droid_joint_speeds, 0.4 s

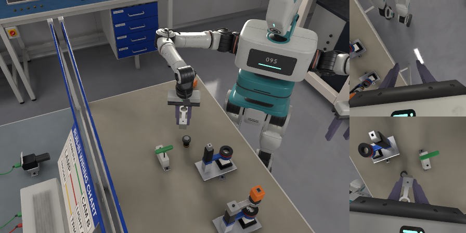R joints 109 51 -99 93 -78 95 24, 484 -285 188, -1 0 -100, 31 -95 0, 34. L joints 137 56 -115 99 -63 101 -113, 421 310 290, 0 0 -100, -44 90 0, 60. Torso joints 388. Base. Camera 1303 -6 1135, -64 -25 -73, -37 93 1

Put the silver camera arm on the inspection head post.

[0.10, -0.67, 0.05, -0.61, 0.17, 0.12, 1.39, 0.99, 0.00, 0.00, 0.00, 0.00, 0.00, 0.00, 0.00, 0.53, 0.000, 0.000, 0.000, 0.000]
